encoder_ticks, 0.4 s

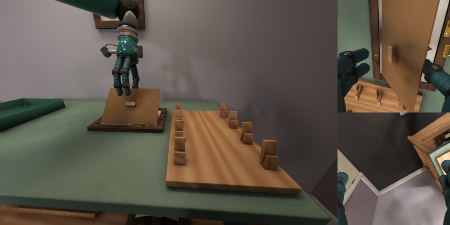R joints 5 116 59 134 -46 97 165, 264 -262 1077, 1 0 -100, 16 99 0, 126, tips 0 -75 146, 12 74 147, -12 74 147. L joints 105 82 -84 99 -67 88 59, 460 305 905, -24 -10 -97, 90 35 -25, 69, tips 0 44 145, 12 -42 147, -12 -43 147. Torso joints 415. Base. Head 25 23. Camera 184 39 981, 84 39 -39, 42 -91 0
2103,3372,2714,3572,1527,3149,3921,126,0,-75,146,12,74,147,-12,74,147,3247,2984,1089,3171,1281,3045,2714,69,0,44,145,12,-42,147,-12,-43,147,415,0,0,2048,2331,2308

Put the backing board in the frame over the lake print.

2103,3372,2714,3572,1527,3149,3921,126,0,-75,146,12,74,147,-12,74,147,3216,2961,1082,3139,1261,3017,2693,78,0,48,145,12,-47,147,-12,-48,147,415,0,0,2048,2331,2308
